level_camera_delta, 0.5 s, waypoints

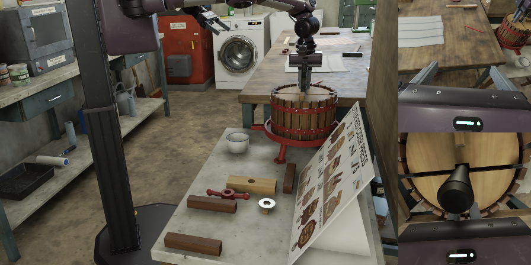R 357 393 1265, 0 100 1, -95 0 30, 15. L 94 247 1772, 72 57 -39, -47 0 -88, 110. Base. Camera 624, -3 40 92, 100 7 0

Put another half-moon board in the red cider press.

R500500500500500500513 L500500500500500500500 B500499500
